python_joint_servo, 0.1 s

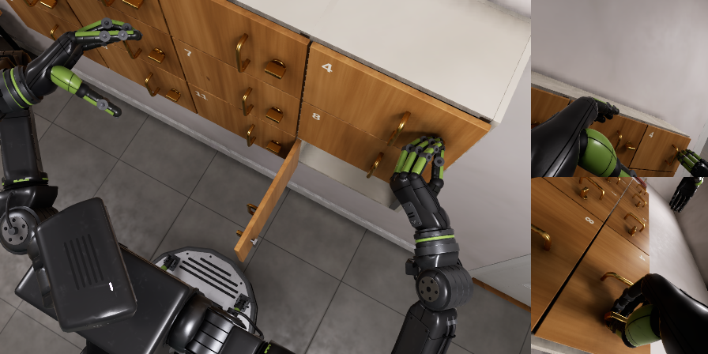R joints -2 94 40 98 141 -38 -115, 484 -399 1425, 100 -1 1, 1 99 15, 4, tips 13 37 124, 22 54 125, 3 57 126, -13 50 122, -28 52 109. L joints 107 37 -25 120 72 -84 107, 321 70 1533, 30 -92 -25, -89 -17 -42, 96, tips 15 12 123, 21 -106 124, 4 -106 125, -13 -107 122, -28 -104 102. Torso joints 453. Camera 112 -298 2163, 26 15 -95, 48 -88 -1
right.servo_j([-0.036, 1.638, 0.695, 1.709, 2.454, -0.657, -1.999])
right.gripper.move(0.004)
right.move_thumb(0.013, 0.037, 0.124)
right.move_index(0.022, 0.054, 0.125)
right.move_middle(0.003, 0.057, 0.126)
right.move_ring(-0.013, 0.050, 0.122)
right.move_little(-0.028, 0.052, 0.109)
left.servo_j([1.873, 0.646, -0.434, 2.094, 1.252, -1.471, 1.860])
left.gripper.move(0.096)
left.move_thumb(0.015, 0.012, 0.123)
left.move_index(0.021, -0.106, 0.124)
left.move_middle(0.004, -0.106, 0.125)
left.move_ring(-0.013, -0.107, 0.122)
left.move_little(-0.028, -0.104, 0.102)
torso.move(0.453)

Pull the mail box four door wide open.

right.servo_j([-0.036, 1.630, 0.691, 1.716, 2.451, -0.650, -1.995])
right.gripper.move(0.000)
right.move_thumb(0.022, 0.071, 0.107)
right.move_index(0.020, 0.036, 0.116)
right.move_middle(0.004, 0.044, 0.120)
right.move_ring(-0.013, 0.051, 0.122)
